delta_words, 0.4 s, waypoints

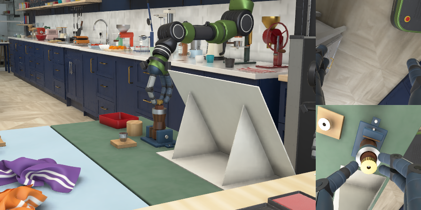R 5 253 1470, 1 100 0, 61 -1 79, 32, tips 0 -25 145, 12 24 147, -12 24 146. L 495 355 1227, 0 100 0, 62 0 79, 126, tips 0 75 145, 12 -74 147, -12 -74 147. Base. Camera 1204, 0 18 98, 100 0 0

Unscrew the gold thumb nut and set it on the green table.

R left 1 near 1 cw 2 tipleft 1 close 2t500503500i500498500m500498500 L right 0 tipaway 0 B500500500
